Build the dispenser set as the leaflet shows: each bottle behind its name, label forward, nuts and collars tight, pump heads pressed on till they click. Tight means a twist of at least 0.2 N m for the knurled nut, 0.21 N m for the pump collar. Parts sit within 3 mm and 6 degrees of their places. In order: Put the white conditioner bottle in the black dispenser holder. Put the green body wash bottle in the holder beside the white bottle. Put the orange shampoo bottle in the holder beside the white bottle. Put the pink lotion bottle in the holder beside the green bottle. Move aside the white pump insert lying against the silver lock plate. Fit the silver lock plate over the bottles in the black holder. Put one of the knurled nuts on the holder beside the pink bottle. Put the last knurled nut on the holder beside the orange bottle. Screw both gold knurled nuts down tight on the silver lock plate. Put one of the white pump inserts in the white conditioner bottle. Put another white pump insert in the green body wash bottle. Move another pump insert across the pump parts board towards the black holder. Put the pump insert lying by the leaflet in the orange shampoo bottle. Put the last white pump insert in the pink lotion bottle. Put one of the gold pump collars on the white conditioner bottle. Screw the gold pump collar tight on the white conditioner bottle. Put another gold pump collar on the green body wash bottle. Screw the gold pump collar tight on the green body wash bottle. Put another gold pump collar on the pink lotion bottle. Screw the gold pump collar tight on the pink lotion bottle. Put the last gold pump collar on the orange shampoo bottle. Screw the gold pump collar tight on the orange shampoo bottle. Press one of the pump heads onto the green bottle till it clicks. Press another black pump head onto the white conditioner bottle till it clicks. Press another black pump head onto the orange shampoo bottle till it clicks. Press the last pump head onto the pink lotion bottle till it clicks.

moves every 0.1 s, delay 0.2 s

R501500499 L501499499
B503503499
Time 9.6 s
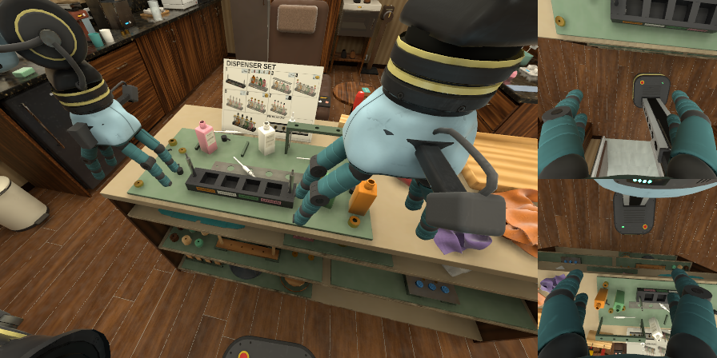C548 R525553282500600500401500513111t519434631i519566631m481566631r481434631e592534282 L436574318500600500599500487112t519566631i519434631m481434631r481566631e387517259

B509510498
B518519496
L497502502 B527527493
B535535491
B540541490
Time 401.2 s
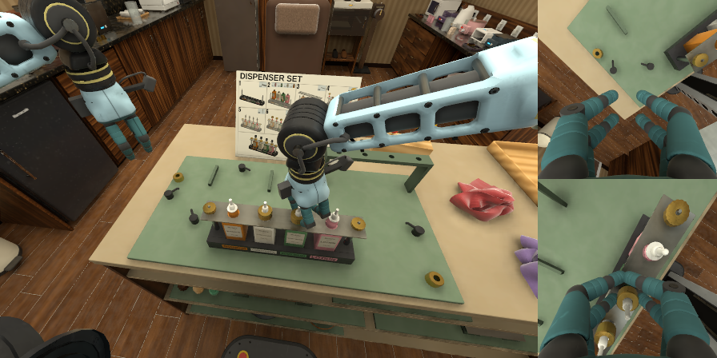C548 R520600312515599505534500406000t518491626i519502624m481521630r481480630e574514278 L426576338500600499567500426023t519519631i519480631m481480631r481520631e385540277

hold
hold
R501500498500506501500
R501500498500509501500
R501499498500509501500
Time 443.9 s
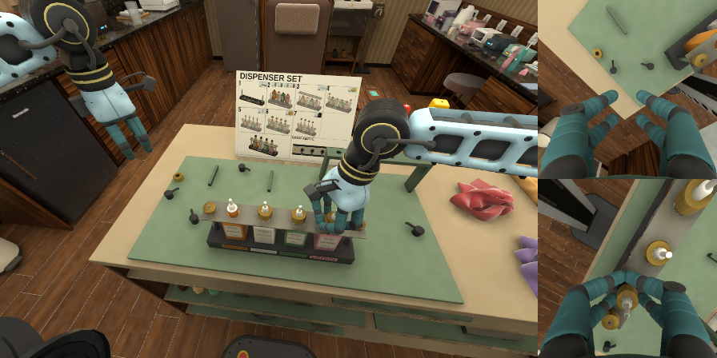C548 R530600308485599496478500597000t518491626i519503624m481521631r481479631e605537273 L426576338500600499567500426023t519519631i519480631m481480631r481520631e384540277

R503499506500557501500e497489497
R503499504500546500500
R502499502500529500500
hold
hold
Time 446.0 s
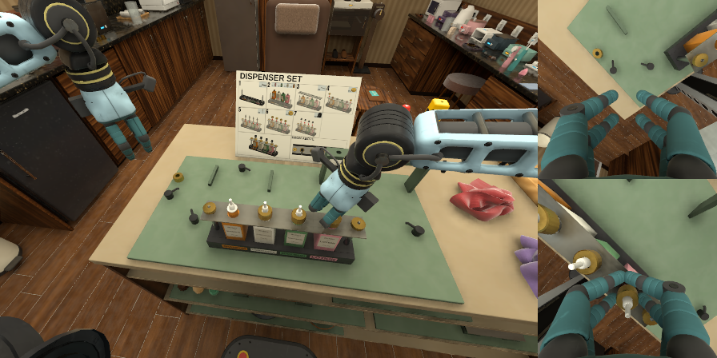C548 R531600312491599514583500556000t518491626i519503624m481521631r481479631e604531271 L426576338500600499567500426023t519519631i519480631m481480631r481520631e384540277

R503499500500515500500e496494500
R503499500500515500500
R503499500500514500500
R502499499500514500500
R502499499500515500500
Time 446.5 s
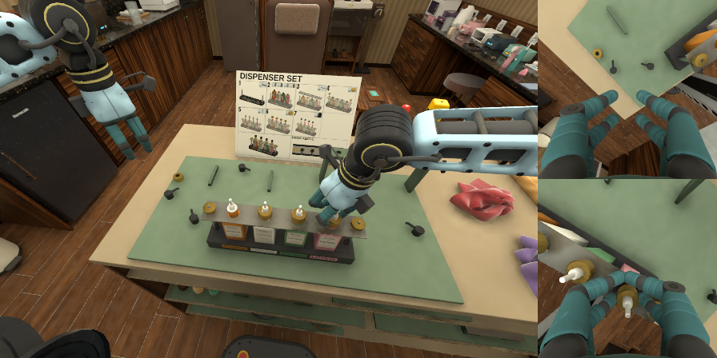C548 R532600313494599515592500539000t518491626i519503624m481521631r481479631e603529271 L426576338500600499567500426023t519519631i519480631m481480631r481520631e385540277

R502499499500515500500
R503499500500514500500
R502499499500511500500
R500499499500500500500
hold
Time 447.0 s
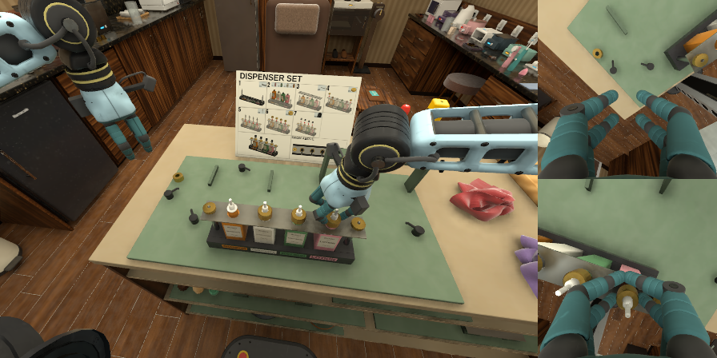C548 R533600313497599516598500519000t518491626i519503624m481521631r481479631e602528271 L426576338500600499567500426023t519519631i519480631m481480631r481520631e384540277

hold
hold
hold
R501499498500501500500
R502499499500506500500
R502499499500511500500
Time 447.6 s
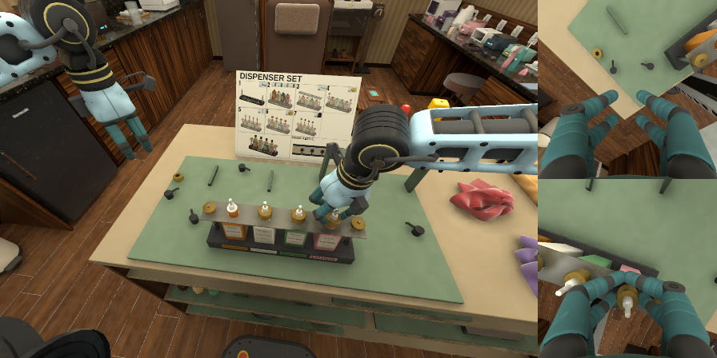C548 R533600313496599515597500523000t518491626i519503624m481521631r481479631e602528271 L426576338500600499567500426023t519519631i519480631m481480631r481520631e384540277

R502499499500510500500
hold
Ri500491495
hold
hold
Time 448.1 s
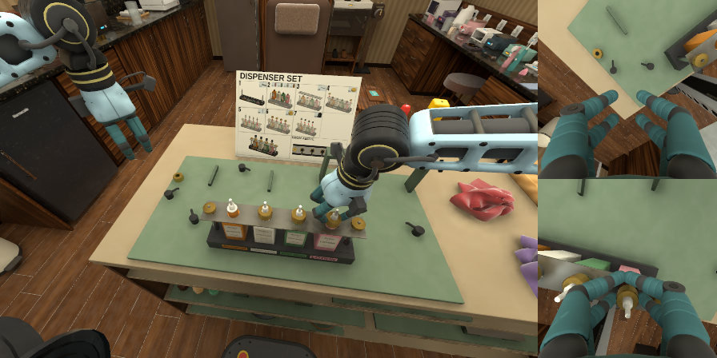C548 R533600313498599516599500513000t518491626i519503624m481521631r481479631e602528271 L426576338500600499567500426023t519519631i519480631m481480631r481520631e384540277

R501500498500507500500
R502500499500513500500
R502499499500513500500
hold
R501499498
hold
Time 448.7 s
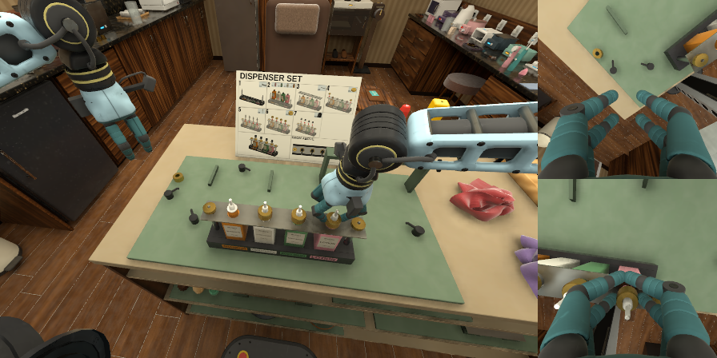C548 R534600313500599516600500501000t518491626i519503624m481521631r481479631e601527271 L426576338500600499567500426023t519519631i519480631m481480631r481520631e384540277

hold
R501499498500507499500
R502499498500513499500
R502499498500512500500
hold
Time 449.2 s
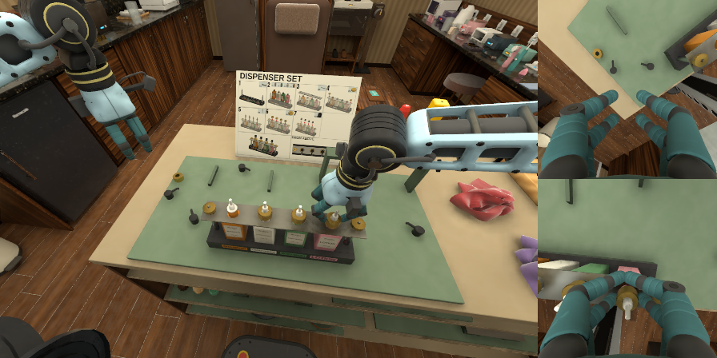C548 R534600313501599516600500494000t518491626i519503624m481521631r481479631e600527272 L426576338500600499567500426023t519519631i519480631m481480631r481520631e384540277

R501499499500503500500r500530486
hold
hold
hold
R502499498500507500500
R503499498500513501500e497495499
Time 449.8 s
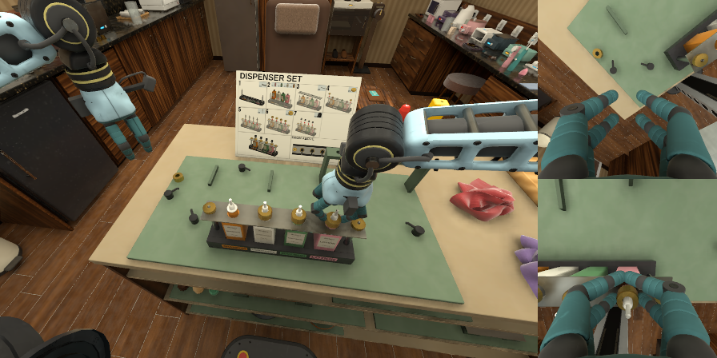C548 R534600313502599516599500488000t518491626i519503624m481521631r481479630e600527272 L426576338500600499567500426023t519519631i519480631m481480631r481520631e384540277

R502499498500513501500
hold
hold
hold
hold
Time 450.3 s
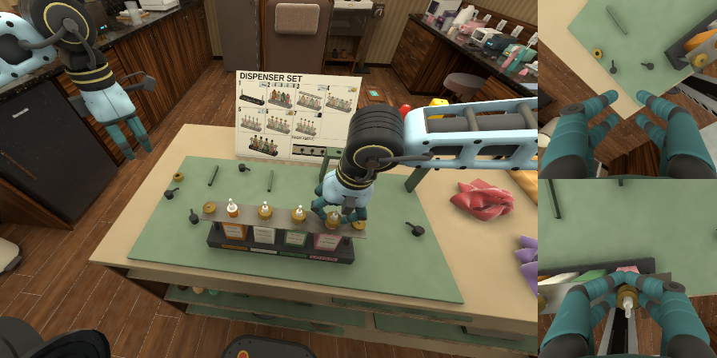C548 R535600313503599515597500477000t518491626i519503624m481521631r481479630e599525271 L426576338500600499567500426023t519519631i519480631m481480631r481520631e384540277

R501499499500504500500
R501499499500506499500
R501499499500506499500
hold
hold
hold
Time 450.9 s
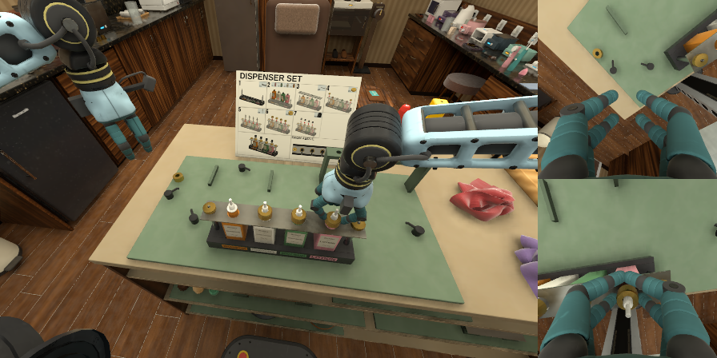C548 R535600313505599515596499472000t518491626i519503624m481521631r481479630e598525272 L426576338500600499567500426023t519519631i519480631m481480631r481520631e384540277

Rm500470486r500529486
R501500498500500500500t500499500i500499499m500478491r500522491
Rt500489503i500514505m500494498r500505498
R501499499t500482504i500524506m500506500r500494500
R501498499500501500500t500483504i500523506m500508501r500492501
R501498499500502501500m500508500r500492501
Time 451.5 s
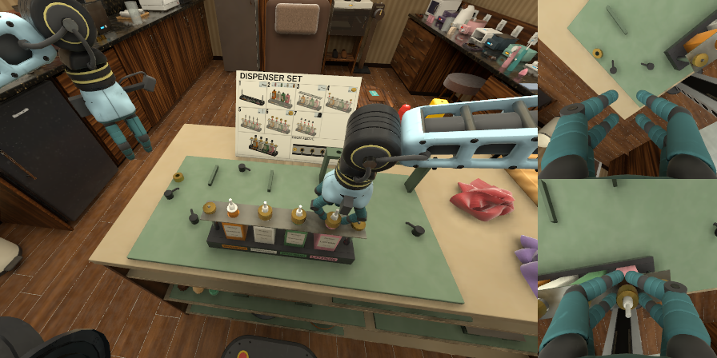C548 R535600313505599515596499472015t518481629i519513628m481522631r481477630e599525272 L426576338500600499567500426023t519519631i519480631m481480631r481520631e385540277

Rm500504500r500496500
Rr500499500
hold
R500499499i500501500
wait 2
R501486497t500499500i500502500m500501500r500499500 L499509506501492500500t500512500i500488500m500488500r500512500
R504471495 L498520514501483501500t500513500i500487500m500487500r500513500
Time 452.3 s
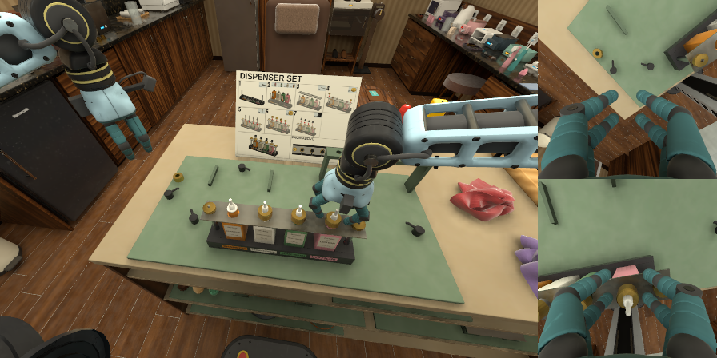C548 R535599313505599515596500470040t518471631i519528631m481529631r481471631e599525272 L426576338500600499567500426023t519519631i519480631m481480631r481520631e385540277

R515456494499500500500t500499500 L496534524502472501500
R530451494498500500500r500499500 L495545531503463501500
R549459497496500501500 L494552537504457500500
R565472500495500501500e535513463 L493555540505454500500
R575483503495500501500e534519463 L493557541505453500500
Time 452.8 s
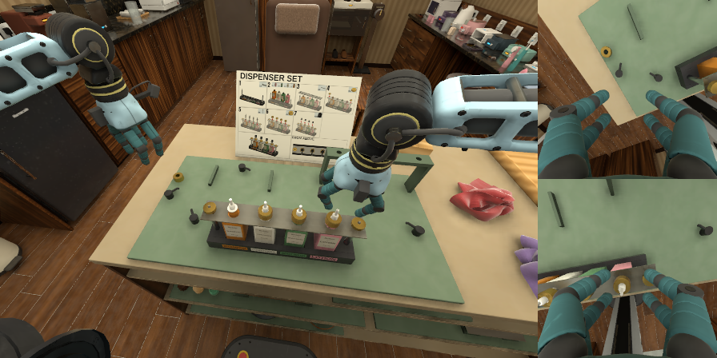C548 R543584311504599513596500470043t518470631i519530631m481530631r481470631e606523263 L424590349499600501591502459048t519532631i519468631m481468631r481532631e387542282

R578489503495500501500e530522465 L493557540505453500500
R578491503495500501500e525523469 L493554538506455500500
R578493503494500500500e519521474 L493550535506459500500
R575494503494500500500 L494540529505466499500
R570494503495500500500 L495531522505474499500
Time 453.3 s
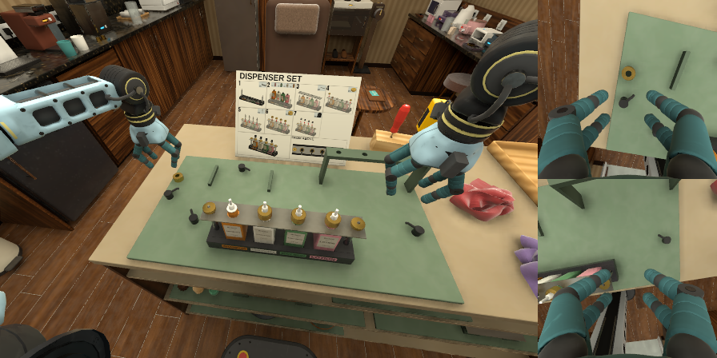C548 R572578313501600507596501471043t518470631i519530631m481530631r481470631e619532247 L421612364497600504598502519049t519532631i519467631m481468631r481533631e395548292

R557495502496500500500 L497518513504484500500
R544496501
R526498500498500499500
R513499499
hold
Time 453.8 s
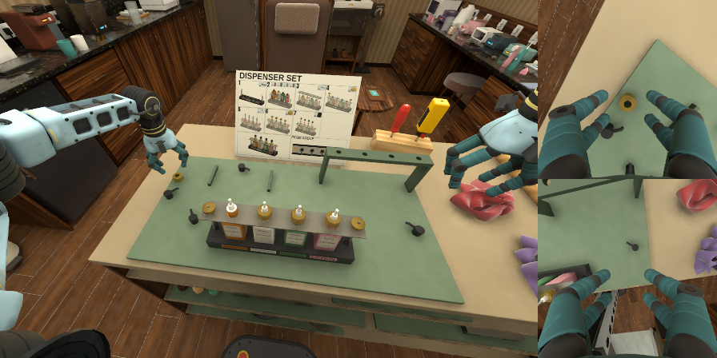C548 R598576314499600501596501471043t518470631i519530631m481530631r481470631e622537242 L419622372495600508588501547049t519532631i519467631m481467631r481533631e399551296

hold
L500500499
hold
hold
R499499499
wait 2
R499499499
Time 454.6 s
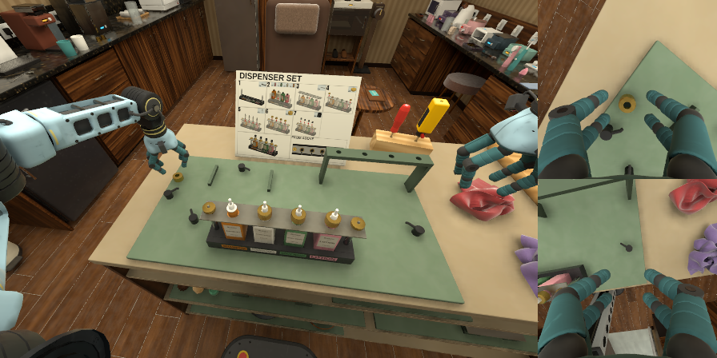C548 R599576314500600500596500471043t518470631i519530631m481530631r481470631e622537243 L419622372495600508588500547049t519532631i519467631m481467631r481533631e399551296

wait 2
L499511500500500499500
L498523501
L498529501e508510507
L498527501
L499517501
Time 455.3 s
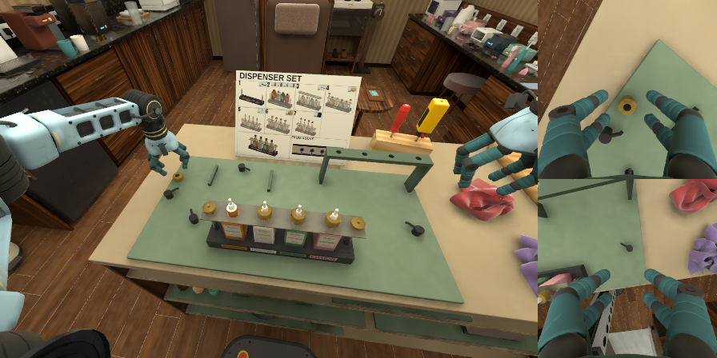C548 R598576314500600500596500471043t518470631i519530631m481530631r481470631e622537243 L419627373496600508588500547049t519532631i519467631m481467631r481533631e400554297

hold
L500501499500500500500
hold
hold
hold
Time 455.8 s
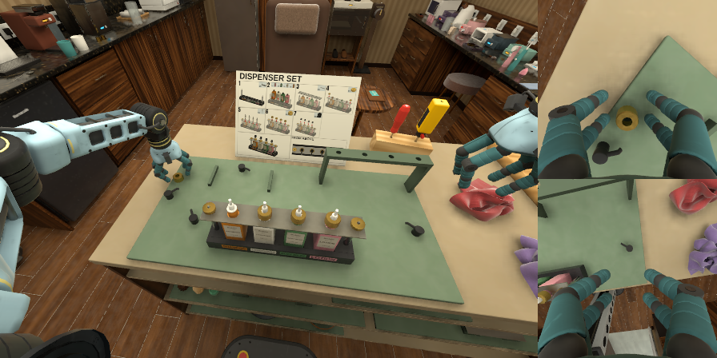C548 R598576314500600500596500471043t518470631i519530631m481530631r481470631e622537243 L419633373496600507588500547049t519532631i519467631m481467631r481533631e402555298

Lt500488500i500512500m500512500r500488500
L500500499500499500500
Lt500487500i500512500m500512500r500488500
L500499499500500500500t500494500i500505500m500505500r500495500
Lt500496500i500505500m500500499r500501500
Lt500498499i500504499m500505499r500495499
